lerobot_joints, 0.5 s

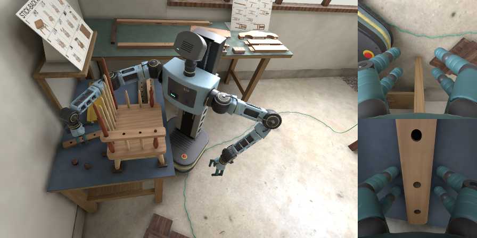R joints 80 39 -81 49 -97 87 128, 603 -361 637, 0 0 -100, 47 88 0, 56, tips 19 -36 131, 19 36 131, -19 36 131, -19 -36 131. L joints 86 110 -146 124 -127 32 73, 197 380 444, 15 -15 -98, 71 71 0, 50, tips 19 33 131, 19 -33 131, -19 -33 131, -19 33 131. Torso joints 424. Base. Camera 807 381 1595, -56 -30 -77, -56 82 9
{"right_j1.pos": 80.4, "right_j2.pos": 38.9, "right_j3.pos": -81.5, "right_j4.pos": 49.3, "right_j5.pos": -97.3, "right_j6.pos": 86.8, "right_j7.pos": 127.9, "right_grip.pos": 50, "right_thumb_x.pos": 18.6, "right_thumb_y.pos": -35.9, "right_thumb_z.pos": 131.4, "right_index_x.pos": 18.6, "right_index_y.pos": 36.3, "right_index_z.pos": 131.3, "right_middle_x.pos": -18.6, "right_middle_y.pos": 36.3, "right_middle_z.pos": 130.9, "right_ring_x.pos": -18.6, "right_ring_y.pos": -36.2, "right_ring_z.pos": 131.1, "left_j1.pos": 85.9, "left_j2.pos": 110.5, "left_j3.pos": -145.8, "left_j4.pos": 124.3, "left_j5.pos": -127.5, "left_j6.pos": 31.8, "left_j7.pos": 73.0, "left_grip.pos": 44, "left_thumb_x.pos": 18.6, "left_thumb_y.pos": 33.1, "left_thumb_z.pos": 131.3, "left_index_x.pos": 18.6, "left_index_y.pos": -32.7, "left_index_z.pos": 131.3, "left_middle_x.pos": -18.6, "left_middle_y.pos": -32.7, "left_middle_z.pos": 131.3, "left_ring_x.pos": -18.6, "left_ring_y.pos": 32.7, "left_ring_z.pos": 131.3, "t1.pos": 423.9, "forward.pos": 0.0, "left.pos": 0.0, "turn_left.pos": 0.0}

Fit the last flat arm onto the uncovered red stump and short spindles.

{"right_j1.pos": 80.4, "right_j2.pos": 38.9, "right_j3.pos": -81.5, "right_j4.pos": 49.3, "right_j5.pos": -97.3, "right_j6.pos": 86.8, "right_j7.pos": 127.9, "right_grip.pos": 35, "right_thumb_x.pos": 18.6, "right_thumb_y.pos": -26.5, "right_thumb_z.pos": 131.4, "right_index_x.pos": 18.6, "right_index_y.pos": 27.2, "right_index_z.pos": 131.3, "right_middle_x.pos": -18.6, "right_middle_y.pos": 27.1, "right_middle_z.pos": 130.9, "right_ring_x.pos": -18.6, "right_ring_y.pos": -27.1, "right_ring_z.pos": 131.1, "left_j1.pos": 85.9, "left_j2.pos": 110.5, "left_j3.pos": -145.8, "left_j4.pos": 124.3, "left_j5.pos": -127.5, "left_j6.pos": 31.8, "left_j7.pos": 73.0, "left_grip.pos": 44, "left_thumb_x.pos": 18.6, "left_thumb_y.pos": 33.3, "left_thumb_z.pos": 131.4, "left_index_x.pos": 18.6, "left_index_y.pos": -32.9, "left_index_z.pos": 131.3, "left_middle_x.pos": -18.6, "left_middle_y.pos": -32.9, "left_middle_z.pos": 131.3, "left_ring_x.pos": -18.6, "left_ring_y.pos": 32.9, "left_ring_z.pos": 131.3, "t1.pos": 423.9, "forward.pos": 0.1, "left.pos": 0.1, "turn_left.pos": 0.0}
